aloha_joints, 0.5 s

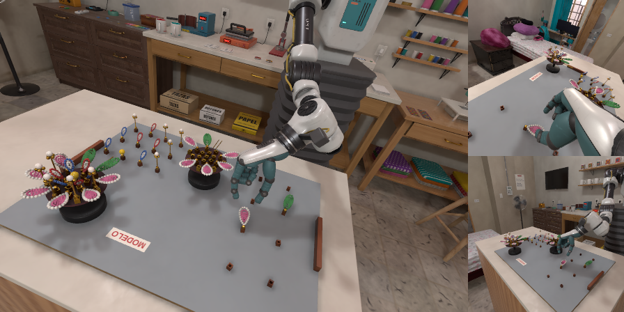R joints 40 -5 49 -46 -73 108, 639 -291 89, 39 -3 -92, -1 -100 3, 22, tips 15 21 125, 16 72 126, 6 44 74, -10 41 66, -21 39 60. Torso joints 459. Base. Camera 1015 -361 475, -80 5 -60, -7 98 16
[0.690, -0.087, 0.858, -0.806, -1.277, 1.886, 0.23, 0.015, 0.021, 0.125, 0.016, 0.072, 0.126, 0.006, 0.044, 0.074, -0.010, 0.041, 0.066, -0.021, 0.039, 0.060, 0.459, 0.000, 0.000, 0.000]

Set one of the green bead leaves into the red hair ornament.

[0.716, -0.084, 0.683, -0.845, -1.162, 2.019, 0.23, 0.015, 0.021, 0.125, 0.015, 0.072, 0.126, 0.006, 0.044, 0.073, -0.010, 0.041, 0.066, -0.021, 0.039, 0.059, 0.459, 0.000, 0.000, 0.000]
